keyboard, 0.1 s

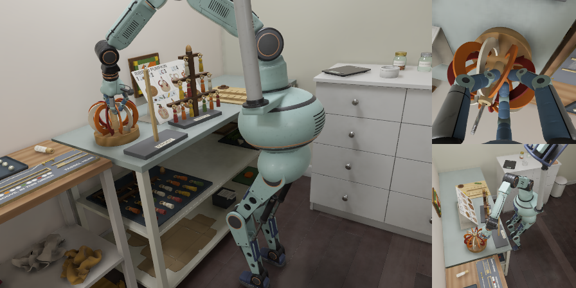R -441 367 1272, -14 94 32, -84 6 -54, 14, tips 0 -15 147, 13 8 146, -13 8 146. Base. Camera 1283, -3 40 92, 100 7 0

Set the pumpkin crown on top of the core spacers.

> d1 r10 z8 thumb 0 -6 0 index 6 3 0 middle -6 3 0
